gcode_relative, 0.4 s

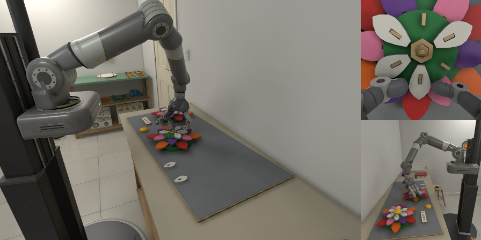R 519 265 71, -10 -5 -99, -75 66 4, 35, tips 0 -31 158, 30 122 159, 0 28 160, -30 123 159. Base. Camera 362 -762 563, 15 91 -39, 98 -18 -3

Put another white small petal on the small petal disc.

G91 G1 X-3.8 Y-24.9 Z15.8 A0.1 B-0.5 C-2.0 S35.0
M100 (index) 0.0 1.8 -1.9
M100 (ring) 0.0 0.5 -1.0
